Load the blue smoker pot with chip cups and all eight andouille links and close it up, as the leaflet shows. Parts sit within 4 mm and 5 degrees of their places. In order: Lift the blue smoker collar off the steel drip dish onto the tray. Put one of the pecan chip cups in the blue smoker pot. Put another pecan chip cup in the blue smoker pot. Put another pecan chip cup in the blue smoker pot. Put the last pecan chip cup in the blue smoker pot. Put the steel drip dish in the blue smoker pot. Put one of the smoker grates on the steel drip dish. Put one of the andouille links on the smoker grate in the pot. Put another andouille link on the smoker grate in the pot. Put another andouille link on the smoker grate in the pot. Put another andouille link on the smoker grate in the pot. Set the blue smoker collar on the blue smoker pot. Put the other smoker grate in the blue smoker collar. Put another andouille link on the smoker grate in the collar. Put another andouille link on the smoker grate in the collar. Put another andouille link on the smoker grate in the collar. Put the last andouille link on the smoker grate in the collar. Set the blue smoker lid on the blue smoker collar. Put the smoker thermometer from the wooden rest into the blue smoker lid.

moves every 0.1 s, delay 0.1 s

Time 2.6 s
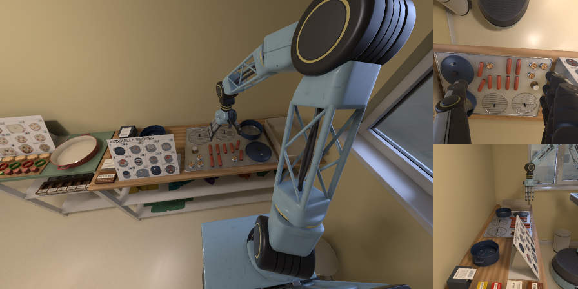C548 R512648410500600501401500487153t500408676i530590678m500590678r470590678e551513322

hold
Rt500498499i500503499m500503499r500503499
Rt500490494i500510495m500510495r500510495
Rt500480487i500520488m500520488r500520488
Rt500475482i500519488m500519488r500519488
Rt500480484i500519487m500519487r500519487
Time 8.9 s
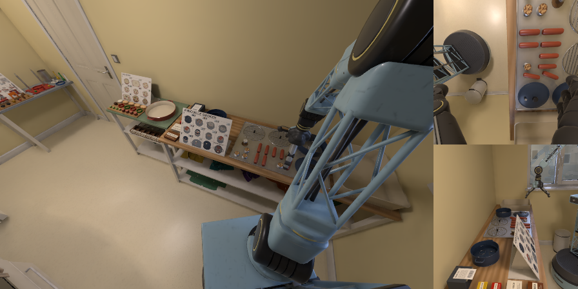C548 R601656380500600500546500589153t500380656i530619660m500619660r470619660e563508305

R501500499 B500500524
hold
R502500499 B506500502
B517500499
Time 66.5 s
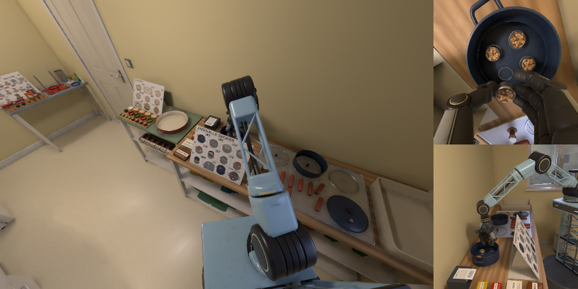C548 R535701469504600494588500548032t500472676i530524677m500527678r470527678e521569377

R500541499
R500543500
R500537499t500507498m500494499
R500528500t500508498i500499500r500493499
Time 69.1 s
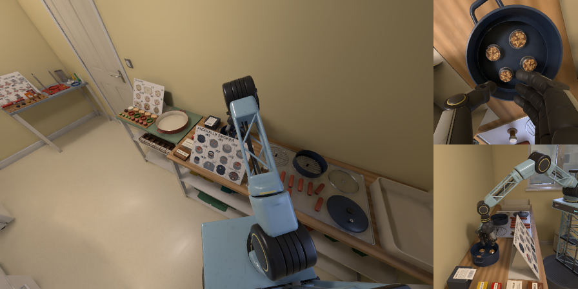C548 R535701469503600494588500548039t500468676i530529678m500530678r470530678e522569377

hold
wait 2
Rt500497501i500505502m500503501r500505501
Rt500483505i500524505m500517504r500520503
Rt500460505i500557500m500535504r500557500
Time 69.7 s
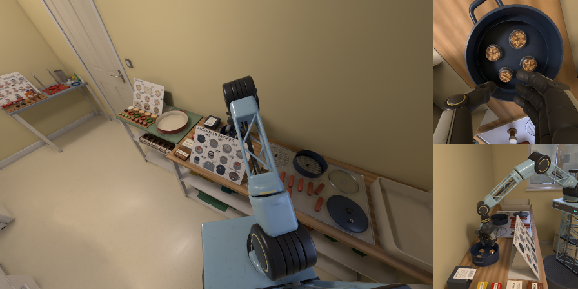C548 R535702469503600494588500548040t500468676i530531678m500531678r470531678e522569377

Rt500446500i500573488m500551500r500573489
Rt500455496i500563480r500565480
Rt500473494i500540479m500527495r500541478
Rt500487495i500520486r500522485
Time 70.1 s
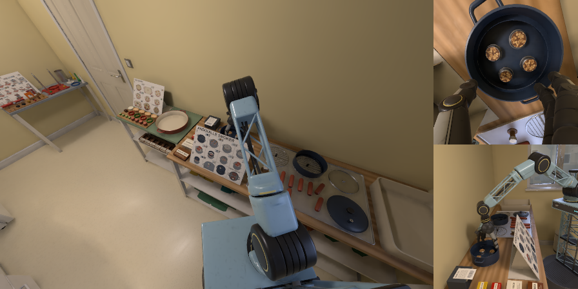C548 R535702469503600494588500548136t500420680i530604672m500579682r470603672e522569377

Ri500507494
Ri500505496
R507500496500502500500t500502499i500503497m500497499
R519500490500506500500t500506500m500493500e503493497
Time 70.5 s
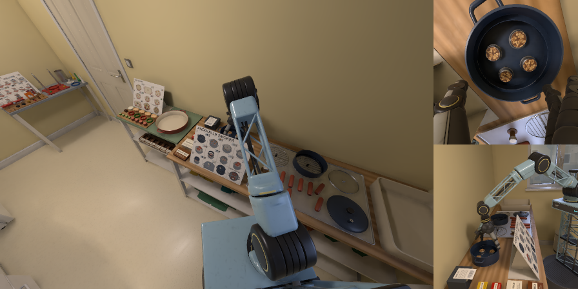C548 R535702469503600494588500548153t500408676i530622659m500590678r470624657e522569377

R533499484501510500500t500509500m500491500
R544499479501513500500t500510500m500490500
R550499475500514500500t500510500m500490500
R553500474500515500500t500508500m500490500
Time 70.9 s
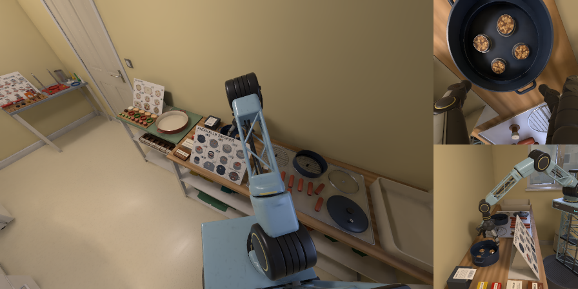C548 R546702463502600494593500537140t500417676i530621660m500580679r470624657e525565376

R553499474501515500500t500507500m500490500
R553499473500516500500t500506500m500489500
R552499474500516500500t500507500m500489500
R552500474500515500500t500507499m500489499
